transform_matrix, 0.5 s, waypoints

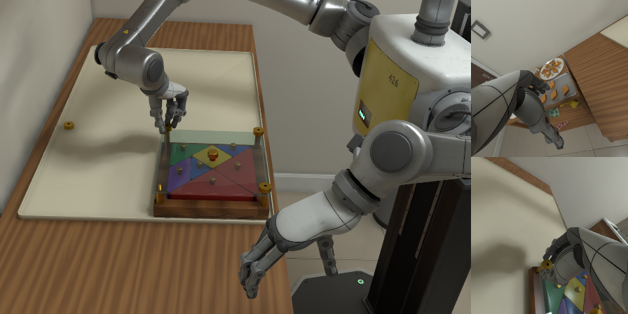R 559 -214 96, -1 -1 -100, -69 -73 1, 19, tips 16 33 134, 26 68 135, 7 69 135, -11 47 60. L 473 423 234, 0 0 -100, -100 0 0, 104, tips 9 10 133, 25 -112 135, 6 -113 135, -11 -113 131. Base. Camera 714 936 810, -23 -79 -57, -97 24 6
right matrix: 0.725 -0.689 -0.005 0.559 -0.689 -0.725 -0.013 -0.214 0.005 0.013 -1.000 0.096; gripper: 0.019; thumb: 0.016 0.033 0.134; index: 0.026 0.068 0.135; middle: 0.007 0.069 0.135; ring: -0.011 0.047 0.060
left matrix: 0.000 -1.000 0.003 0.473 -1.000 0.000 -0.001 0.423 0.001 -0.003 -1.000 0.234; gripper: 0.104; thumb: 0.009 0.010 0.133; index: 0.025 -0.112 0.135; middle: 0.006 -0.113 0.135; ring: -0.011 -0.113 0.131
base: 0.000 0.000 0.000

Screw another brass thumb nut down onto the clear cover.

right matrix: -0.256 -0.967 -0.006 0.558 -0.967 0.256 -0.001 -0.214 0.002 0.005 -1.000 0.095; gripper: 0.004; thumb: 0.018 0.049 0.129; index: 0.025 0.060 0.132; middle: 0.006 0.062 0.132
left matrix: 0.000 -1.000 0.003 0.472 -1.000 0.000 -0.001 0.423 0.001 -0.003 -1.000 0.234
